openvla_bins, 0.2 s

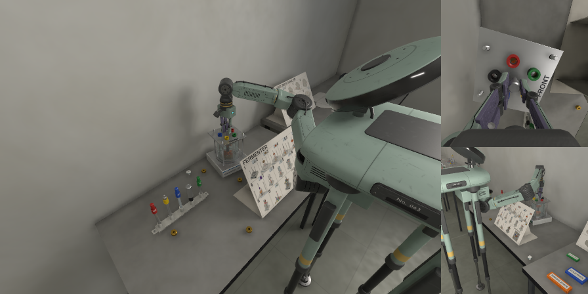R 37 -95 1134, 4 79 62, 71 41 -57, 20. Base. Camera 862, -4 -79 -61

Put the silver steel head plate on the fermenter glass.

128 128 128 128 128 128 18 128 128 128
